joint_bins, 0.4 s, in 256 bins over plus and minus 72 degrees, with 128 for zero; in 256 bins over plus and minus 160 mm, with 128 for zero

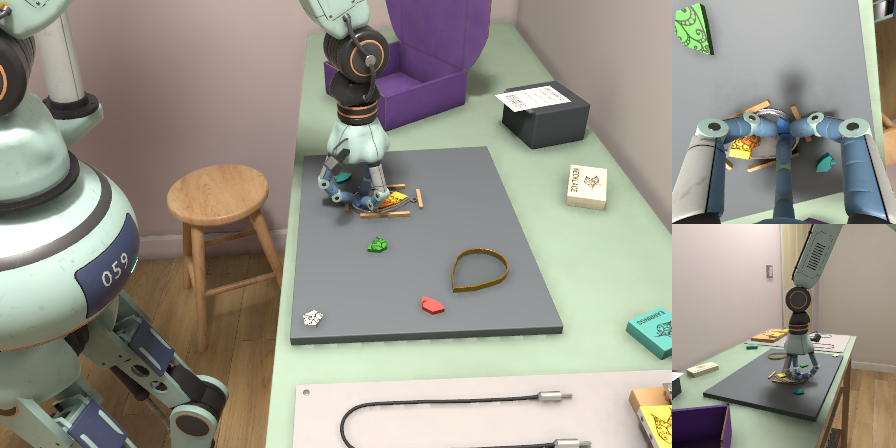R joints -29 39 112 -7 24 -103, 381 227 23, -1 0 -100, -74 67 1, 17, tips 0 -17 133, 14 8 133, -14 8 133. Torso joints 291. Base. Camera 559 -568 570, -22 78 -59, 97 23 -6

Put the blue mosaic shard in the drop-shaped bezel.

128 128 128 128 128 128 26 128 125 129 132 131 131 123 130 131 128 128 128 128
